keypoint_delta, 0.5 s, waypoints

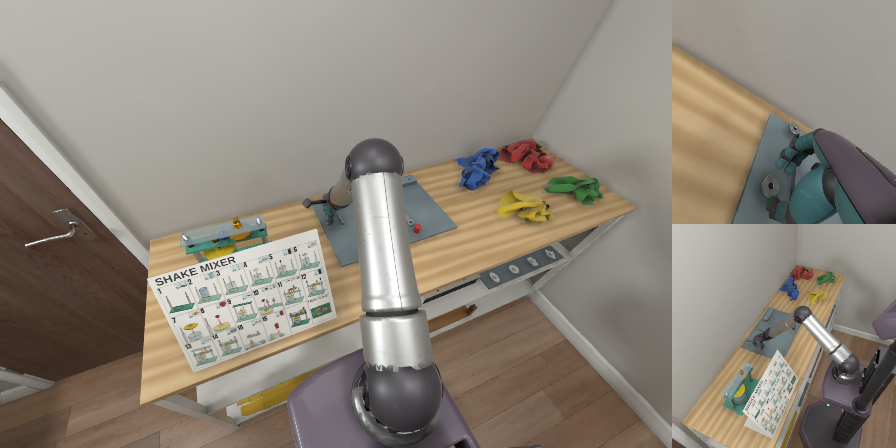R -25 778 717, -1 100 0, -21 0 98, 34, tips 15 22 124, 24 71 126, 6 71 125, -10 40 66, -22 39 59. Base. Camera 833, 0 75 66, 100 0 0

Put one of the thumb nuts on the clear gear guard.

R500527501501500504504500495t500502500i500498500m500498500r500500500l500500501 B500500500
